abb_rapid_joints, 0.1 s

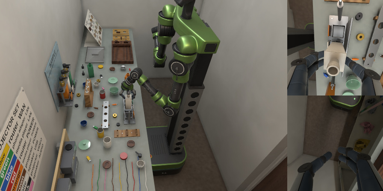R joints 92 9 111 -37 -100 -126, -1 -657 147, 0 0 -100, 94 34 0, 15, tips 0 -16 146, 12 15 147, -12 15 147. L joints -37 -7 132 -20 -95 -151, 371 41 157, -8 0 -100, 100 -2 -8, 41, tips 0 29 144, 12 -30 146, -12 -30 146. Torso joints 705. Base. Camera 465 1187 1288, -13 -71 -69, -99 12 7
T_ROB_R: MoveAbsJ [92.3,8.9,111.3,-36.9,-99.9,-125.5], vmax, fine, tool0;
T_ROB_R: g_MoveTo 14.5;
T_ROB_R: Set_thumb [0.0,-16.4,145.5];
T_ROB_R: Set_index [11.5,15.2,146.6];
T_ROB_R: Set_middle [-11.5,15.3,146.8];
T_ROB_L: MoveAbsJ [-36.9,-6.6,131.7,-19.9,-94.6,-151.3], vmax, fine, tool0;
T_ROB_L: g_MoveTo 41.4;
T_ROB_L: Set_thumb [0.0,28.6,144.1];
T_ROB_L: Set_index [11.5,-29.9,146.3];
T_ROB_L: Set_middle [-11.5,-30.0,146.2];
Set_torso [704.6];
Set_base [0.0,0.0,0.0];

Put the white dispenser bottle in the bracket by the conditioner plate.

T_ROB_R: MoveAbsJ [92.3,8.8,111.3,-36.9,-99.9,-125.6], vmax, fine, tool0;
T_ROB_R: g_MoveTo 14.8;
T_ROB_R: Set_thumb [0.0,-16.8,145.6];
T_ROB_R: Set_index [11.5,15.4,146.3];
T_ROB_R: Set_middle [-11.5,15.5,146.4];
T_ROB_L: MoveAbsJ [-36.8,-6.9,131.4,-19.8,-94.0,-151.1], vmax, fine, tool0;
T_ROB_L: g_MoveTo 27.0;
T_ROB_L: Set_thumb [0.0,-0.4,133.0];
T_ROB_L: Set_index [11.5,-3.0,137.3];
T_ROB_L: Set_middle [-11.5,-4.6,138.2];
Set_base [-0.1,0.0,0.0];
